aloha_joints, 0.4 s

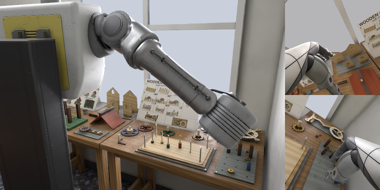R joints -27 55 -1 112 25 -47 44, 397 -586 120, 0 1 -100, 94 -34 0, 17, tips 15 27 134, 16 73 135, 7 47 81, -11 43 71. L joints 79 66 -88 122 47 -65 87, 649 201 370, 0 0 -100, -100 0 0, 104, tips 9 10 133, 25 -112 135, 6 -113 135, -11 -113 131. Torso joints 911. Base. Camera -565 -525 607, 90 32 -29, 33 -94 -2
[1.386, 1.156, -1.539, 2.138, 0.815, -1.141, 1.526, 1.00, 0.009, 0.010, 0.133, 0.025, -0.112, 0.135, 0.006, -0.113, 0.135, -0.011, -0.113, 0.131, -0.465, 0.969, -0.022, 1.962, 0.444, -0.820, 0.772, 0.16, 0.015, 0.027, 0.134, 0.016, 0.073, 0.135, 0.007, 0.047, 0.081, -0.011, 0.043, 0.071, 0.911, 0.000, 0.000, 0.000]

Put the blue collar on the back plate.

[1.385, 1.155, -1.540, 2.136, 0.813, -1.141, 1.526, 1.00, 0.009, 0.010, 0.133, 0.025, -0.112, 0.135, 0.006, -0.113, 0.135, -0.011, -0.113, 0.131, -0.492, 1.018, 0.026, 1.770, 0.546, -0.685, 0.737, 0.16, 0.015, 0.027, 0.134, 0.016, 0.073, 0.135, 0.006, 0.048, 0.081, -0.011, 0.043, 0.070, 0.912, 0.000, 0.000, 0.000]
